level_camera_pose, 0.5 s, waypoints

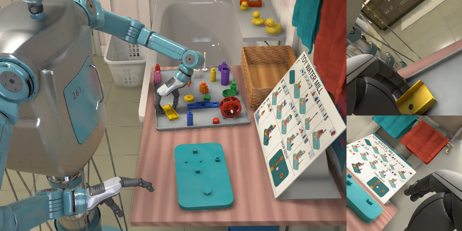R -138 831 756, 64 74 19, 71 -67 21, 96, tips 15 -12 123, 21 106 124, 4 106 125. L -56 910 1297, 0 100 0, 93 0 37, 33, tips 15 -23 124, 21 -71 125, 4 -71 125. Base. Camera 930, -2 59 81, 100 4 0
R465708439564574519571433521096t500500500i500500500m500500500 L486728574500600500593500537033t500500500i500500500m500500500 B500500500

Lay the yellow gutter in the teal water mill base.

L485719567500600500588500547018t501482496i499511498m500508498
